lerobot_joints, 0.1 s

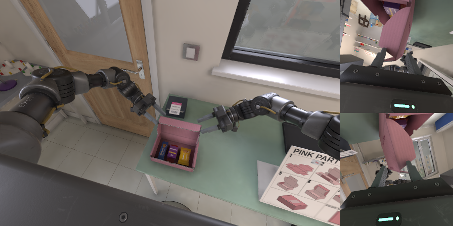R joints 69 23 -97 67 -40 51 36, 507 -31 1047, -38 84 -38, -92 -37 9, 53. L joints 69 36 -96 67 -51 57 22, 502 168 1046, -34 -86 -39, 94 -32 -10, 53. Torso joints 933. Base. Camera 119 18 1621, 58 15 -80, 25 -97 0
{"right_j1.pos": 68.8, "right_j2.pos": 23.1, "right_j3.pos": -97.0, "right_j4.pos": 67.3, "right_j5.pos": -39.9, "right_j6.pos": 50.7, "right_j7.pos": 36.1, "right_grip.pos": 48, "left_j1.pos": 68.6, "left_j2.pos": 36.4, "left_j3.pos": -95.8, "left_j4.pos": 67.4, "left_j5.pos": -51.2, "left_j6.pos": 57.3, "left_j7.pos": 22.5, "left_grip.pos": 48, "t1.pos": 933.2, "forward.pos": 0.0, "left.pos": 0.0, "turn_left.pos": 0.0}

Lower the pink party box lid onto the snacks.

{"right_j1.pos": 68.4, "right_j2.pos": 23.2, "right_j3.pos": -96.6, "right_j4.pos": 67.9, "right_j5.pos": -39.7, "right_j6.pos": 49.3, "right_j7.pos": 36.5, "right_grip.pos": 48, "left_j1.pos": 68.4, "left_j2.pos": 36.4, "left_j3.pos": -95.4, "left_j4.pos": 67.7, "left_j5.pos": -50.7, "left_j6.pos": 56.6, "left_j7.pos": 22.5, "left_grip.pos": 48, "t1.pos": 932.6, "forward.pos": 0.1, "left.pos": 0.0, "turn_left.pos": 0.0}
